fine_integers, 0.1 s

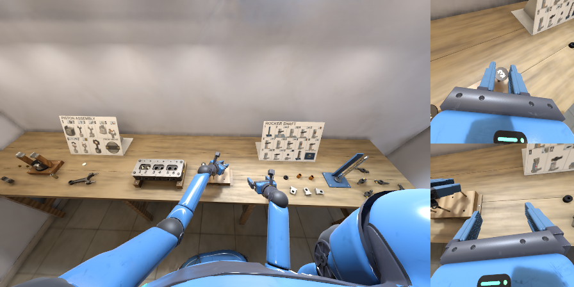R 460 -308 168, 76 -4 -65, -5 -100 0, 94. L 625 -150 114, 54 -61 -59, -75 -66 0, 30. Base. Camera 108 -12 906, 66 -10 -74, -15 -99 0
46043,-30773,16796,28345,-708,13039,9400,62515,-14955,11429,22855,-10378,11672,2967,0,0,0

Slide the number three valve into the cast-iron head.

46063,-30775,16784,28345,-707,13038,9400,62533,-14962,12557,22862,-10377,11668,2039,-7,-6,-5
